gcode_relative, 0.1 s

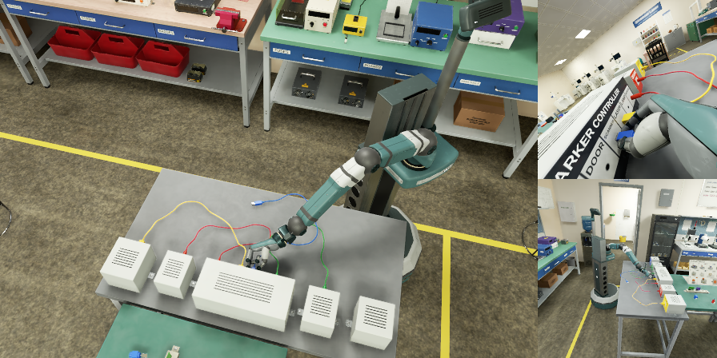R 143 -853 907, 64 -69 -34, -75 -65 -8, 1, tips 11 37 124, 16 60 126, 7 45 63. Base. Camera 775 -1163 2369, -53 31 -79, 51 86 0

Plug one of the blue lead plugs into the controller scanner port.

G91 G1 X1.8 Y-1.3 Z0.1 A0.0 B0.0 C0.0 S0.0
M100 (thumb) 2.0 5.0 -9.0
M100 (index) 2.0 -4.0 -9.0
